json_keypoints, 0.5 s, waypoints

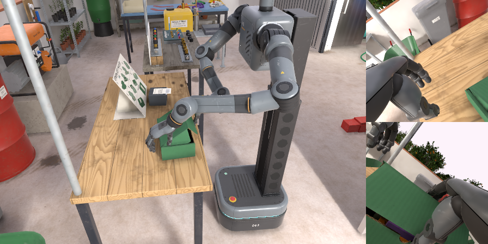R 445 165 929, 55 5 -84, 83 7 55, 96, tips 16 -11 122, 29 104 124, 6 105 124, -18 105 121. L 560 391 963, 1 -15 -99, -100 -8 0, 47, tips 17 -14 124, 26 -78 125, 6 -79 125, -15 -78 121. Base. Camera 495 1281 1655, -3 -83 -55, -100 6 -3
{"right": {"points": [379.2, 159.2, 1029.6, 396.7, 160.6, 897.5, 493.2, 168.8, 961.2], "thumb": [16.4, -11.1, 122.4], "index": [28.9, 104.5, 124.0], "middle": [5.6, 104.9, 124.1], "ring": [-17.8, 104.9, 121.3]}, "left": {"points": [559.0, 408.7, 1081.4, 526.6, 388.2, 962.8, 593.8, 393.5, 962.7], "thumb": [16.7, -14.5, 123.8], "index": [26.4, -78.0, 125.0], "middle": [5.6, -78.6, 124.9], "ring": [-15.4, -78.4, 121.4]}, "base": [0.0, 0.0, 0.000]}

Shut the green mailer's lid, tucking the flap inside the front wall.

{"right": {"points": [379.8, 159.3, 1028.8, 397.3, 160.8, 896.7, 493.7, 168.9, 960.4], "thumb": [16.5, -9.9, 122.8], "index": [28.8, 104.4, 124.2], "middle": [5.6, 104.7, 124.2], "ring": [-18.1, 104.4, 121.3]}, "left": {"points": [620.4, 364.4, 1024.6, 591.0, 312.4, 915.2, 658.0, 318.8, 914.9], "thumb": [16.1, -14.3, 124.0], "index": [26.4, -78.2, 124.5], "middle": [5.6, -78.4, 124.0], "ring": [-15.9, -78.5, 121.4]}}
